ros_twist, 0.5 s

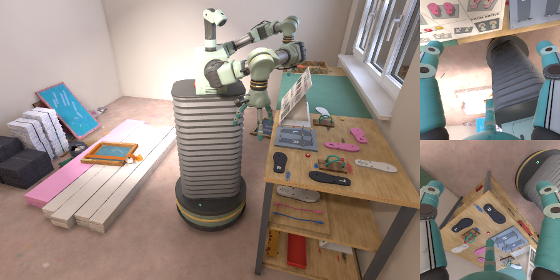R 165 -586 279, 0 0 -100, 0 100 0, 142, tips 0 -82 147, 71 41 147, -71 41 147. L 453 0 328, 0 0 -100, 0 -100 0, 142, tips 0 82 147, 71 -41 147, -71 -41 147. Base. Camera -33 -1389 709, 2 86 -52, 100 -4 -3

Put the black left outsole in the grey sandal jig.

right_twist: {linear: {x: 0.000, y: -0.003, z: -0.001}, angular: {x: 0.00, y: 0.00, z: 0.00}}
right_gripper: {position: 0.142}
right_thumb: {thumb_x: 0.000, thumb_y: 0.000, thumb_z: 0.000}
right_index: {index_x: 0.000, index_y: 0.000, index_z: 0.000}
right_middle: {middle_x: 0.000, middle_y: 0.000, middle_z: 0.000}
left_twist: {linear: {x: 0.000, y: -0.003, z: 0.000}, angular: {x: 0.00, y: 0.00, z: 0.00}}
left_gripper: {position: 0.142}
left_thumb: {thumb_x: 0.000, thumb_y: 0.000, thumb_z: 0.000}
left_index: {index_x: 0.000, index_y: 0.000, index_z: 0.000}
left_middle: {middle_x: 0.000, middle_y: 0.000, middle_z: 0.000}
cmd_vel: {linear: {x: 0.010, y: -0.242}, angular: {z: -0.230}}
